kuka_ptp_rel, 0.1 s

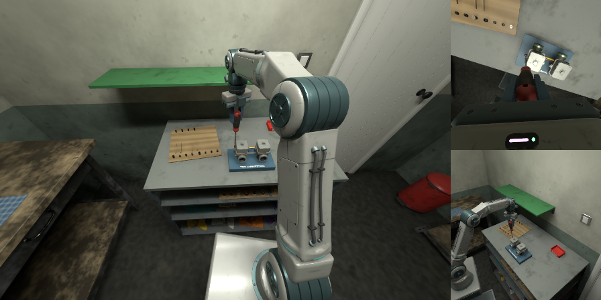R joints -15 26 9 74 -4 84 168, 563 188 293, -5 -3 -100, 58 -81 0, 31. Torso joints 510. Camera 4 161 673, 69 9 -72, 13 -99 0

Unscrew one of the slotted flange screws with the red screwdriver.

PTP_REL {A1 0.04, A2 0.08, A3 -0.01, A4 0.09, A5 -0.01, A6 -0.16, A7 -0.03}
GRIP(22.6)
